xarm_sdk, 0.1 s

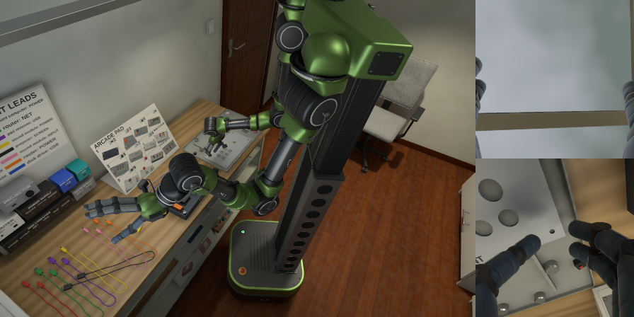R 376 -288 71, 21 0 -98, 67 73 15, 26, tips 0 -22 146, 12 21 147, -12 21 147. L 565 487 565, 87 48 -13, -11 -6 -99, 126, tips 0 75 145, 12 -74 147, -12 -74 147. Base. Camera 277 833 1184, -3 -70 -72, -100 -3 7
right.set_servo_cartesian([375.5, -288.4, 70.9, 171.5, 8.7, 136.1])
right.set_gripper_position(174)
right.move_thumb(0.0, -22.1, 145.8)
right.move_index(11.5, 21.0, 146.6)
right.move_middle(-11.5, 20.7, 146.7)
left.set_servo_cartesian([565.0, 487.3, 564.6, -97.2, 0.1, -61.4])
left.set_gripper_position(850)
left.move_thumb(0.0, 75.2, 145.4)
left.move_index(11.5, -74.1, 146.5)
left.move_middle(-11.5, -74.1, 146.5)
base.move(0.0, 0.0, 0.0)

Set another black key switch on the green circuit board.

right.set_servo_cartesian([359.2, -367.2, 68.6, 171.6, 12.8, 113.1])
right.set_gripper_position(175)
right.move_index(11.5, 21.1, 146.5)
right.move_middle(-11.5, 21.3, 146.7)
left.set_servo_cartesian([565.1, 487.5, 564.5, -97.2, 0.1, -61.3])
base.move(0.0, 0.2, 0.0)
